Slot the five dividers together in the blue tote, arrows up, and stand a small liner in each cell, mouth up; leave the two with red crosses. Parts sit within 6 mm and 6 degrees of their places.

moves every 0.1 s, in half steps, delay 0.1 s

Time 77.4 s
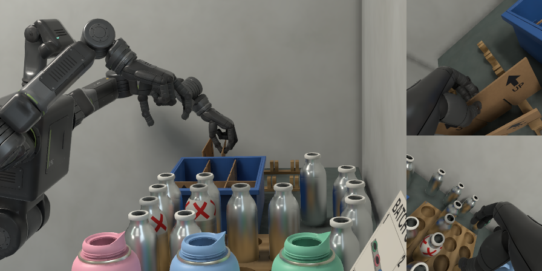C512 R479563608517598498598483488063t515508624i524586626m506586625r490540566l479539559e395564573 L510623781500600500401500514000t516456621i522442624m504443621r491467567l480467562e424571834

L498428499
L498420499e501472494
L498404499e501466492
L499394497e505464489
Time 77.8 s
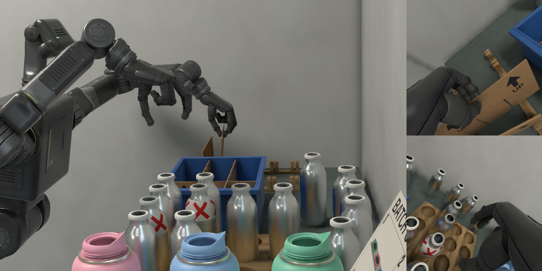C512 R479562608517598498598482488063t515508624i524586626m506586625r490540566l479539559e394564573 L510607781500600500401500514000t516456621i523442624m504443621r491467567l480467562e423568833

L499394488e512462483
L497406477500504500500e516460479
L496434465499518497500
L495462456499532497500
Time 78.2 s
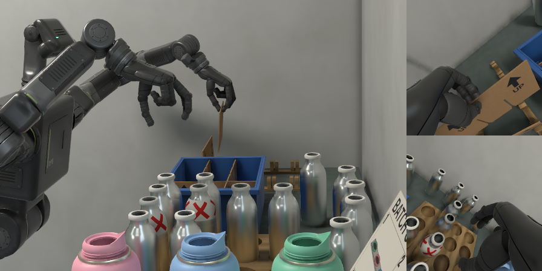C512 R479563608517598498598483488063t515508624i524586626m506586625r490540566l479539559e394564573 L510589779500600500401500516000t516456621i523442624m504443621r491467567l480467562e425560830

L494486449499536497500
L495492443497538497500
L494498440496538498500
L492498438496538498500
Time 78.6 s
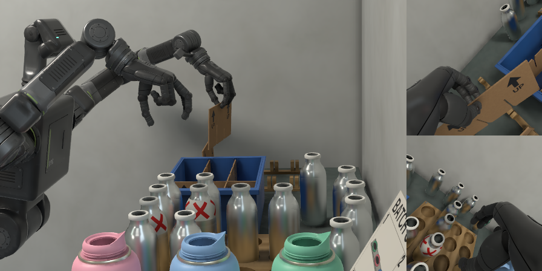C512 R479563608517598498598483488063t515508624i524586626m506586625r490540566l479539559e394564573 L509584767502600498410503543000t516456621i523442624m504443621r491467567l480467562e429558828

L493500436499538497500e524490480
L493500436499538497500e525490478
L493498436497538497500e528494477
L494498438496538498500
